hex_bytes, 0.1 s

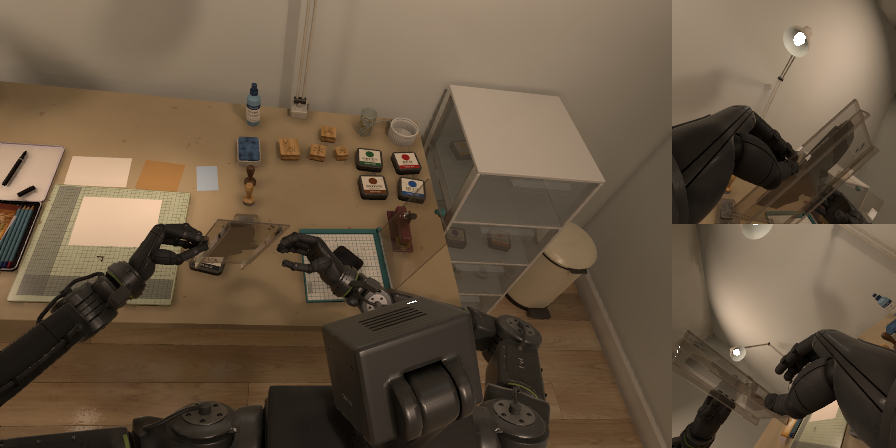R 28 738 509, -93 -24 -27, -22 -21 95, 24, tips 13 21 105, 18 57 105, 3 58 105, -10 58 102, -23 60 92. L -117 673 472, 94 18 29, 21 39 -90, 0, tips 13 -31 103, 18 -42 105, 4 -41 103, -11 -39 102, -23 -39 91. Camera 979, 13 77 62, 99 -16 0

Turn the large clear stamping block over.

800800800800800800B41800800800800800800800800800800800800800800800800800800800800800FFF8008008008008097F1800800800800800800800800800
